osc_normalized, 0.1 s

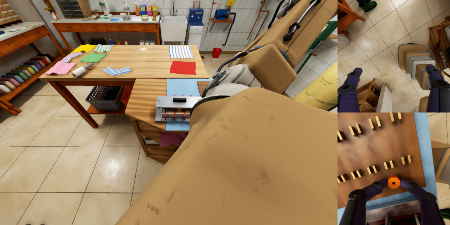R 28 -588 39, 0 0 -100, -19 98 0, 22, tips 0 -19 146, 0 19 147. L 330 335 340, 0 0 -100, 0 -100 0, 126, tips 0 75 146, 0 -74 147. Base. Head -60 50. Camera 53 -69 565, 32 -55 -77, -87 -50 0

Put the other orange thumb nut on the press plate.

[0.011, 0.003, 0.112, 0.000, 0.000, 0.018, 0.90, 0.000, 0.000, 0.000, 0.000, 0.000, 0.000, 0.000, 0.000, 0.000, 0.000, 0.000, 0.000, -1.00, 0.000, 0.000, 0.000, 0.000, 0.000, 0.000, 0.000, 0.000, 0.000, 0.000, 0.000]
